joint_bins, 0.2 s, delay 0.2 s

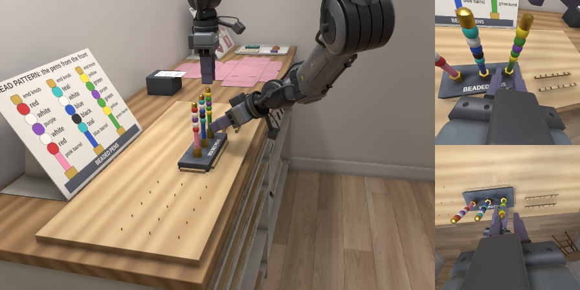R joints 56 26 -95 103 -76 -35 162, 322 -88 210, 0 0 -100, 4 -100 0, 27. L joints -10 3 -67 66 45 -5 18, 294 -61 86, 80 -27 -53, -32 -95 0, 26. Torso joints 746. Base. Camera 65 935 502, 21 -88 -42, -98 -21 -4

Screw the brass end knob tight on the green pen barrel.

127 141 129 135 131 128 121 72 120 152 133 152 128 127 132 71 128 128 128 128
